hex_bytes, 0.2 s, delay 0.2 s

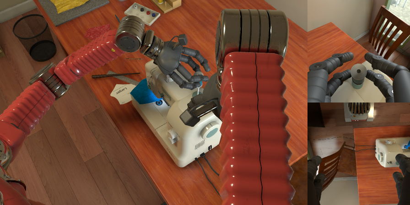R 97 508 261, 0 100 0, -51 0 86, 126, tips 18 -74 147, 18 74 147, -18 74 147, -18 -74 147. L 94 707 549, 80 57 -17, -21 0 -98, 18, tips 18 17 147, 18 -17 147, -18 -19 147, -18 19 147. Camera 1098, -5 84 55, 100 6 0

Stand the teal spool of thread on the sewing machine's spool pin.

800800800800800800000800800800800800800800800800800800800800800800800800800DA68008008008008008008008008008007F47F6
